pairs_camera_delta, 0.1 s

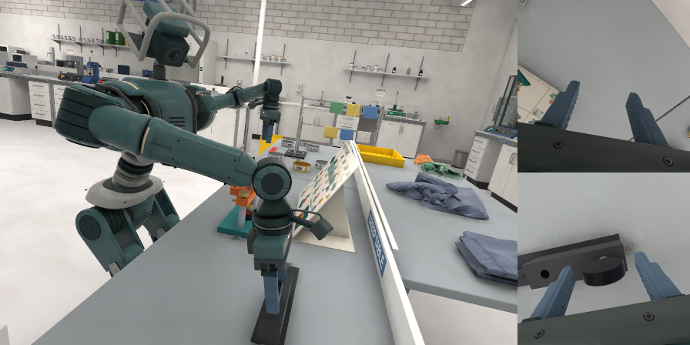R 33 211 542, 6 97 24, -23 25 -94, 73. L 32 -141 1264, -11 95 28, -26 -30 92, 57. Base. Camera 448, 11 -95 -28

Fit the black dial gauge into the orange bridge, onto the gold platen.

R: position x=-1 y=+10 z=+3 rotation rx=+0.0 ry=+0.0 rz=-0.1 | L: position x=+0 y=+0 z=+0
